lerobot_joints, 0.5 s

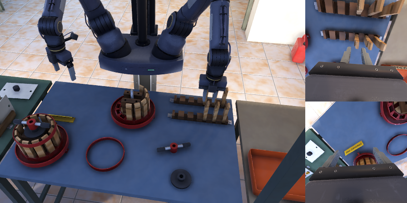R joints -18 13 -31 109 -16 58 31, 393 -309 247, -1 0 -100, 56 83 -1, 100. L joints 10 26 -8 107 -23 44 -7, 423 335 151, 0 0 -100, 9 100 0, 30. Torso joints 570. Base. Camera 1242 119 931, -71 -3 -70, -5 100 0
{"right_j1.pos": -18.3, "right_j2.pos": 12.6, "right_j3.pos": -30.8, "right_j4.pos": 108.6, "right_j5.pos": -15.9, "right_j6.pos": 57.7, "right_j7.pos": 30.8, "right_grip.pos": 91, "left_j1.pos": 10.5, "left_j2.pos": 25.6, "left_j3.pos": -7.8, "left_j4.pos": 106.8, "left_j5.pos": -23.0, "left_j6.pos": 43.9, "left_j7.pos": -6.6, "left_grip.pos": 27, "t1.pos": 570.3, "forward.pos": 0.0, "left.pos": 0.0, "turn_left.pos": 0.0}

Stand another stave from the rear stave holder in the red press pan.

{"right_j1.pos": -18.3, "right_j2.pos": 12.6, "right_j3.pos": -30.8, "right_j4.pos": 108.5, "right_j5.pos": -15.9, "right_j6.pos": 57.7, "right_j7.pos": 30.8, "right_grip.pos": 91, "left_j1.pos": 12.1, "left_j2.pos": 31.9, "left_j3.pos": -8.9, "left_j4.pos": 107.6, "left_j5.pos": -24.3, "left_j6.pos": 36.4, "left_j7.pos": -6.2, "left_grip.pos": 27, "t1.pos": 570.2, "forward.pos": 0.0, "left.pos": 0.1, "turn_left.pos": 0.0}
